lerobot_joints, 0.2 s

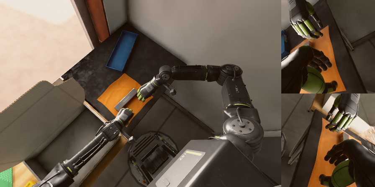R joints 48 58 -70 105 93 -52 -50, 397 -180 36, 1 1 -100, 12 99 1, 34, tips 15 23 124, 21 72 126, 4 72 125, -12 73 122, -27 74 109. L joints 72 33 -107 111 53 -35 21, 367 -6 28, 0 -1 -100, -31 95 -1, 34, tips 15 -22 125, 21 -71 125, 4 -71 125, -12 -72 122, -28 -74 109. Torso joints 453. Base. Camera 257 48 835, 22 -26 -94, -66 -75 5
{"right_j1.pos": 47.8, "right_j2.pos": 57.8, "right_j3.pos": -69.9, "right_j4.pos": 104.9, "right_j5.pos": 92.8, "right_j6.pos": -51.9, "right_j7.pos": -50.1, "right_grip.pos": 36, "right_thumb_x.pos": 14.7, "right_thumb_y.pos": 22.8, "right_thumb_z.pos": 124.5, "right_index_x.pos": 21.0, "right_index_y.pos": 71.7, "right_index_z.pos": 125.5, "right_middle_x.pos": 4.0, "right_middle_y.pos": 72.3, "right_middle_z.pos": 125.2, "right_ring_x.pos": -12.1, "right_ring_y.pos": 72.6, "right_ring_z.pos": 122.0, "right_little_x.pos": -27.3, "right_little_y.pos": 74.3, "right_little_z.pos": 108.7, "left_j1.pos": 72.5, "left_j2.pos": 32.5, "left_j3.pos": -106.9, "left_j4.pos": 110.8, "left_j5.pos": 53.0, "left_j6.pos": -35.3, "left_j7.pos": 20.5, "left_grip.pos": 35, "left_thumb_x.pos": 15.1, "left_thumb_y.pos": -22.5, "left_thumb_z.pos": 124.6, "left_index_x.pos": 20.9, "left_index_y.pos": -71.2, "left_index_z.pos": 125.0, "left_middle_x.pos": 4.2, "left_middle_y.pos": -71.1, "left_middle_z.pos": 125.3, "left_ring_x.pos": -12.3, "left_ring_y.pos": -71.7, "left_ring_z.pos": 121.6, "left_little_x.pos": -27.6, "left_little_y.pos": -73.8, "left_little_z.pos": 109.4, "t1.pos": 452.9, "forward.pos": 0.0, "left.pos": 0.0, "turn_left.pos": 0.0}

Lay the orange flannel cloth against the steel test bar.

{"right_j1.pos": 46.2, "right_j2.pos": 57.0, "right_j3.pos": -70.0, "right_j4.pos": 102.0, "right_j5.pos": 95.3, "right_j6.pos": -52.9, "right_j7.pos": -57.6, "right_grip.pos": 36, "right_thumb_x.pos": 14.3, "right_thumb_y.pos": 22.6, "right_thumb_z.pos": 124.4, "right_index_x.pos": 20.8, "right_index_y.pos": 72.2, "right_index_z.pos": 125.5, "right_middle_x.pos": 3.7, "right_middle_y.pos": 71.7, "right_middle_z.pos": 125.2, "right_ring_x.pos": -12.1, "right_ring_y.pos": 72.3, "right_ring_z.pos": 122.0, "right_little_x.pos": -27.2, "right_little_y.pos": 74.1, "right_little_z.pos": 108.7, "left_j1.pos": 70.7, "left_j2.pos": 32.1, "left_j3.pos": -107.1, "left_j4.pos": 109.4, "left_j5.pos": 51.4, "left_j6.pos": -34.3, "left_j7.pos": 20.4, "left_grip.pos": 35, "left_thumb_x.pos": 15.3, "left_thumb_y.pos": -22.5, "left_thumb_z.pos": 124.6, "left_index_x.pos": 20.9, "left_index_y.pos": -71.7, "left_index_z.pos": 125.2, "left_middle_x.pos": 4.1, "left_middle_y.pos": -71.1, "left_middle_z.pos": 124.8, "left_ring_x.pos": -12.4, "left_ring_y.pos": -72.0, "left_ring_z.pos": 121.7, "left_little_x.pos": -27.6, "left_little_y.pos": -74.1, "left_little_z.pos": 109.4, "t1.pos": 452.9, "forward.pos": 0.0, "left.pos": 0.0, "turn_left.pos": 0.0}
